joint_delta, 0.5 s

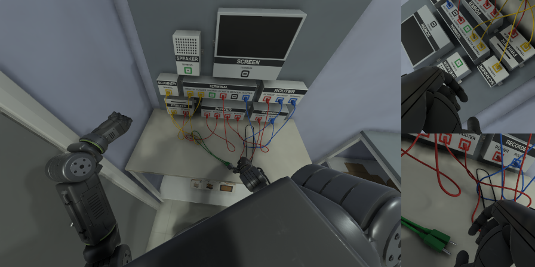R joints -40 13 6 132 -15 -61 76, 300 -313 884, 27 17 -95, 53 -85 0, 14, tips 14 21 91, 14 59 92, 6 36 63, -8 34 55, -18 33 50. L joints 11 2 -6 130 33 -62 -102, 539 98 1179, 98 5 -18, -5 100 0, 14, tips 14 -21 90, 14 -58 91, 5 -37 62, -8 -34 55, -18 -33 50. Torso joints 853. Base. Head -25 52. Camera 119 -31 1516, 56 -26 -79, -42 -91 0

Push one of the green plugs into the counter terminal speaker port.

R500485479488447491546501t500500500i500499500m500500500r500501500l500500500 L502500500501499498502501t500500500i500500500m500500500r500499499l500500500
